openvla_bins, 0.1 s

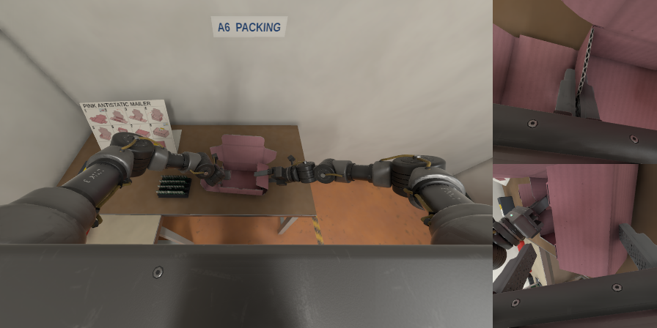R 82 65 806, -79 15 60, 61 32 72, 104. L -126 52 909, 4 3 100, 100 6 -4, 2. Base. Head 0 58. Camera 1618, 0 -53 -85

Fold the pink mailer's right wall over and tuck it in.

128 128 129 127 127 129 241 128 128 128 128 128 128 1 128 128 128 128 128
